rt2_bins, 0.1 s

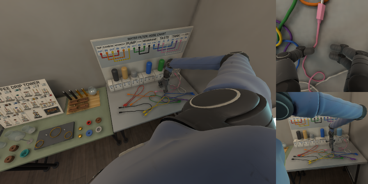R 562 -718 11, 0 -1 -100, 96 -28 0, 42, tips 0 -33 159, 15 31 160, -15 31 160. Base. Head -34 52. Camera 117 -54 904, 51 -35 -79, -57 -82 0

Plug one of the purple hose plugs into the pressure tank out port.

0 128 128 129 128 128 128 184 128 128 128 128 128 128 128 128 128 128 128 128 128 128
